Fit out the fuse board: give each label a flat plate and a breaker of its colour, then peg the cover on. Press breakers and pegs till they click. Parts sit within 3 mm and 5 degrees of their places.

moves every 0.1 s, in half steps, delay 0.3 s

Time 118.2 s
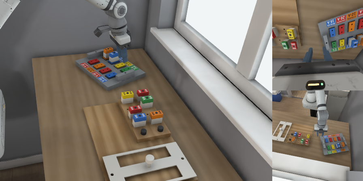C536 R499653524516598509456500590035e427550469

R519536410498514499500
R513554437
R507568464
R503558484
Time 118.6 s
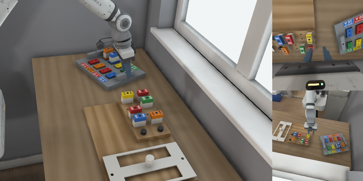C536 R504657502517598507465499594035e428546459

R502536494
R500518500
hold
hold
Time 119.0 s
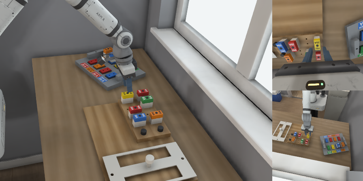C536 R505669495516598506467500594035e434549458

hold
R500500500
hold
R500504500
R499512498500502500500
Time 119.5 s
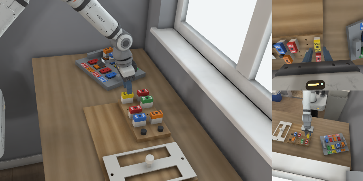C536 R505671495517598505467500594035e435550458

R499524498
R500534500
R502534501
R500528500
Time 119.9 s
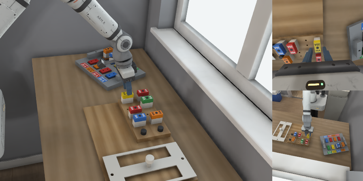C536 R505673494517598505468500595035e435551459

R500518500
hold
hold
R498498499500500500465
